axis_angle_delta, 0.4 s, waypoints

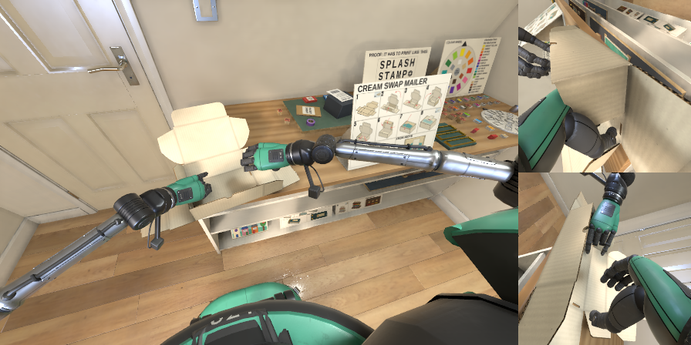R 474 -113 889, 56 16 -81, 2 98 21, 49, tips 16 15 124, 21 79 125, 4 79 126, -12 79 122, -28 81 109. L 495 97 819, 79 5 -61, 1 100 9, 14, tips 19 -31 120, 17 -87 125, 6 -33 87, -9 -30 82, -28 -88 109. Base. Head -14 45. Camera 122 -20 1309, 61 -17 -77, -24 -97 3

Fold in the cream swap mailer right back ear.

right position: 0.2 0.3 -1.7; rotation: -0.24 -0.95 -0.20 5.5; thumb: 0.0 0.1 0.0; index: 0.0 0.1 0.0; middle: 0.0 0.0 -0.1; ring: 0.0 0.0 0.0; little: 0.0 -0.1 0.0
left position: -0.2 0.2 -1.1; rotation: 0.96 -0.05 -0.27 1.2; gripper: 1.7; thumb: 0.0 0.0 0.0; index: 0.5 -0.6 0.0; middle: 0.0 0.0 0.0; ring: 0.0 0.0 0.0; little: 0.0 0.0 0.0
base: 0.0 0.0 0.0
head: -0.1 0.0
